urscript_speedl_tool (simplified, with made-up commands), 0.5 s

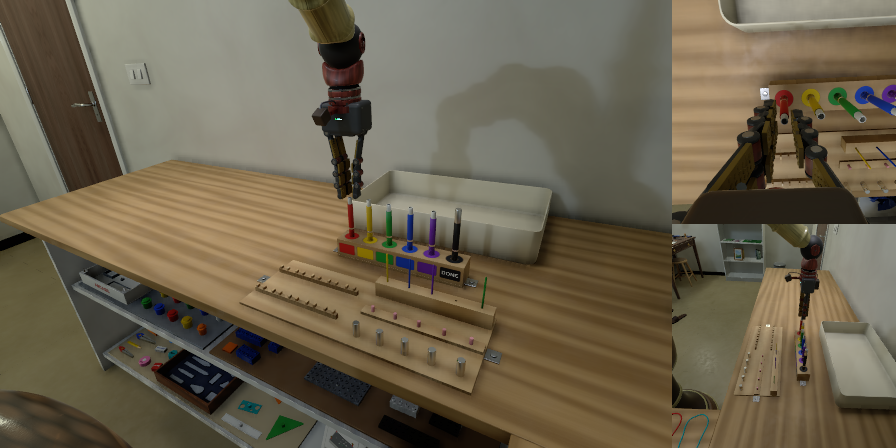R 12 282 751, 1 100 0, 85 0 -53, 16. Base. Camera 436, -3 44 90, 100 7 0

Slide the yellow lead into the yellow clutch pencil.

speedl(in_tool([-0.054, 0.063, -0.042, 0.00, 0.00, 0.00]), a=5)
rq_move(224)
set_base([0.000, 0.000, 0.000])
